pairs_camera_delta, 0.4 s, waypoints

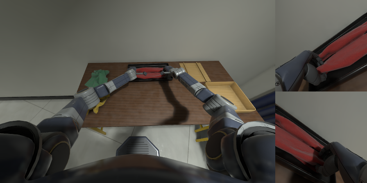R 252 -161 866, -6 34 94, -4 -94 34, 31, tips 15 24 124, 21 70 125, 4 70 125, -13 70 122, -27 73 109. L -29 -150 859, 4 34 94, 4 94 -34, 31, tips 15 -24 124, 21 -70 125, 4 -70 125, -12 -71 121, -28 -73 109. Base. Head 0 57. Camera 673, 0 -54 -84

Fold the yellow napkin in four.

R: position x=+0 y=-18 z=-34 rotation rx=-1.2 ry=+0.2 rz=-0.2 grip=+3 thumb thumb_x=+0 thumb_y=-1 thumb_z=+0 index index_x=+0 index_y=+1 index_z=+0 middle middle_x=+0 middle_y=+1 middle_z=+0 ring ring_x=+0 ring_y=+1 ring_z=+0 little little_x=-1 little_y=+1 little_z=+0 | L: position x=+0 y=-18 z=-33 rotation rx=-1.0 ry=+0.0 rz=+0.0 grip=+2 thumb thumb_x=+0 thumb_y=+1 thumb_z=+0 index index_x=+0 index_y=-1 index_z=+0 middle middle_x=+0 middle_y=-1 middle_z=+0 ring ring_x=+0 ring_y=-1 ring_z=+0 little little_x=+0 little_y=-2 little_z=+0 | base forward=+0 left=+0 turn_left=+0.0
